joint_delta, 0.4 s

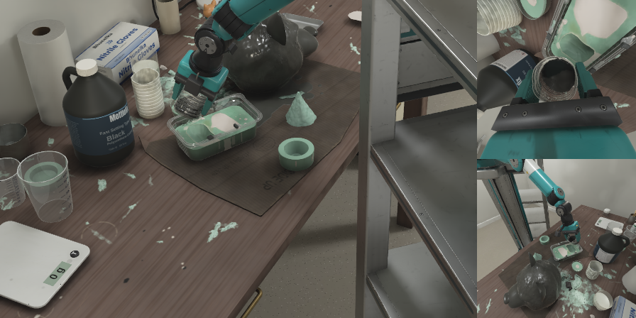R joints -53 92 44 3 20 -92, 641 422 139, 29 29 -91, -53 -74 -40, 61. Torso joints 920. Camera -781 603 1098, 77 -14 -62, -24 -97 -8

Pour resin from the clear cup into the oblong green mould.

R493553382473570585498
